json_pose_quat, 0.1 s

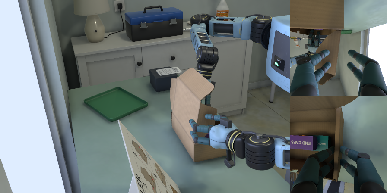R 409 -109 52, 26 22 -94, 4 -98 -21, 3, tips 19 -10 130, 19 9 130, -19 9 130, -19 -10 130. L 498 131 155, 24 -95 -19, 97 24 4, 45, tips 19 31 131, 19 -30 131, -19 -28 131, -19 31 131. Base. Camera 825 836 661, -20 -87 -46, -97 25 -6
{"right": {"position": [0.409, -0.109, 0.052], "rotation": [0.109, -0.985, -0.007, -0.131], "gripper": 0.003, "thumb": [0.019, -0.010, 0.130], "index": [0.019, 0.009, 0.130], "middle": [-0.019, 0.009, 0.130], "ring": [-0.019, -0.010, 0.130]}, "left": {"position": [0.498, 0.131, 0.155], "rotation": [0.508, 0.485, 0.601, -0.381], "gripper": 0.045, "thumb": [0.019, 0.031, 0.131], "index": [0.019, -0.030, 0.131], "middle": [-0.019, -0.028, 0.131], "ring": [-0.019, 0.031, 0.131]}, "base": [0.000, 0.000, 0.000]}

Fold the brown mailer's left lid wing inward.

{"right": {"position": [0.409, -0.108, 0.049], "rotation": [0.111, -0.985, -0.007, -0.132], "gripper": 0.000, "thumb": [0.019, 0.012, 0.117], "index": [0.019, -0.024, 0.106], "middle": [-0.019, -0.025, 0.107], "ring": [-0.019, 0.025, 0.105]}, "left": {"position": [0.502, 0.103, 0.154], "rotation": [0.454, 0.557, 0.544, -0.434], "thumb": [0.019, 0.030, 0.131], "index": [0.019, -0.031, 0.131], "middle": [-0.019, -0.034, 0.132]}}
